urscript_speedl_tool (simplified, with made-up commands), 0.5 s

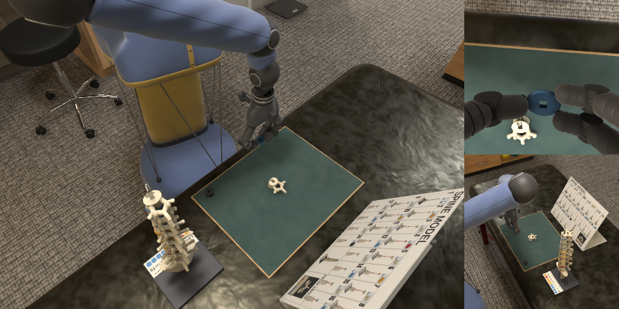R 67 765 638, 0 100 0, 73 0 68, 24, tips 0 -25 158, 15 22 160, -15 22 160. Base. Camera 1551, -2 79 61, 100 3 0

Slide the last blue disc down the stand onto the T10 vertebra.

speedl(in_tool([-0.039, -0.150, -0.171, 0.00, 0.00, 0.00]), a=5)
rq_move(239)
set_thumb([0.000, 0.000, 0.000])
set_index([0.000, 0.000, 0.000])
set_middle([0.000, 0.000, 0.000])
set_base([0.000, 0.000, 0.002])
